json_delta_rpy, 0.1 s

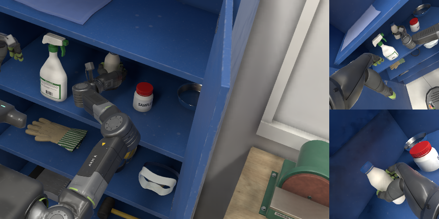R 736 2 106, 86 49 -12, 50 -87 0, 50, tips 16 19 124, 21 86 128, 3 82 126, -13 83 121, -28 85 109. L 335 160 281, 0 0 -100, -100 0 0, 96, tips 15 12 123, 21 -106 124, 4 -106 125, -13 -107 122, -28 -104 102. Camera -614 -611 1174, 74 20 -64, 38 -91 15

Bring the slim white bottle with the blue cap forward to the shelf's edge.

{"right": {"position": {"x": -11.1, "y": -0.4, "z": 0.9}, "rotation": {"roll": -0.6, "pitch": -0.3, "yaw": 0.0}, "grip": 0.37}}
